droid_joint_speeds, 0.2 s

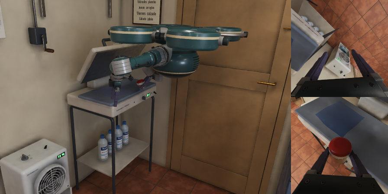R joints 31 70 -63 139 -151 52 40, 316 -145 952, 55 35 -76, 58 -81 4, 61. L joints 66 84 -81 139 70 -76 107, 253 264 969, 17 -2 -98, -75 65 -14, 80. Torso joints 626. Camera -557 1278 1456, 48 -81 -33, -86 -52 3

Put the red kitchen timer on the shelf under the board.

[0.10, -0.30, -0.36, 0.08, 0.16, 0.51, -0.31, 0.33, -0.01, 0.00, -0.01, -0.01, -0.02, 0.02, 0.00, 0.00, 0.005]
